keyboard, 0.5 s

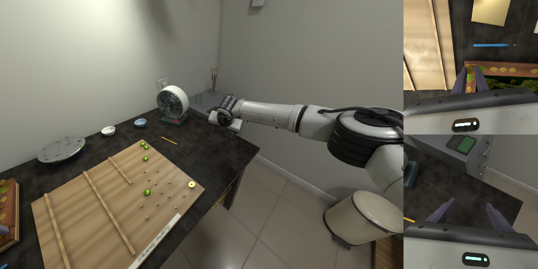R 105 442 525, 7 85 52, 93 14 -35, 96. L -592 469 101, 0 100 0, -54 0 -84, 23. Base. Camera 528, 0 65 76, 100 0 0

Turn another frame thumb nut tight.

L> a1 s1 e59 x23
